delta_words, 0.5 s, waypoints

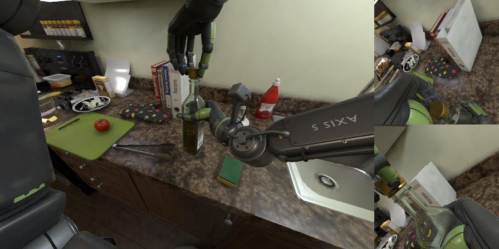R -3 207 340, -87 22 44, 45 -1 89, 39, tips 14 12 124, 21 67 124, 4 65 125, -13 71 122, -28 87 110. L 19 84 327, 1 100 -2, 58 -3 -81, 25, tips 15 -27 124, 21 -67 126, 4 -66 125, -12 -61 122, -28 -63 110. Head 20 38. Camera 423, 0 62 79, 100 0 0

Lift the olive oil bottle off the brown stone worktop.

R up 1 near 1 tipaway 0 close 15t502525498i500485496m501488495r500493498l500501499 L right 1 down 4 near 1 cw 35 tipright 1 close 16t501476492i500515496m500508498r500501500l500501500 E500500
